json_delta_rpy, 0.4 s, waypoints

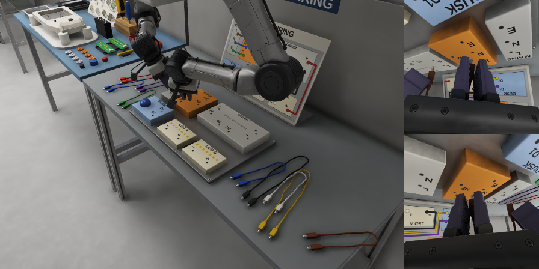R 36 -112 124, 35 30 -89, -65 76 0, 11. L 36 5 121, 36 -30 -88, 64 77 0, 11. Base. Camera -520 -928 714, 47 63 -62, 79 -61 -1

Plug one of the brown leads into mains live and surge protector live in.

{"right": {"position": {"x": 58.7, "y": 57.5, "z": -13.8}, "rotation": {"roll": 0.1, "pitch": -0.3, "yaw": 0.6}, "grip": 0.00}, "left": {"position": {"x": 59.1, "y": 45.2, "z": -16.3}, "rotation": {"roll": -0.5, "pitch": -0.5, "yaw": 0.6}, "grip": 0.00}}
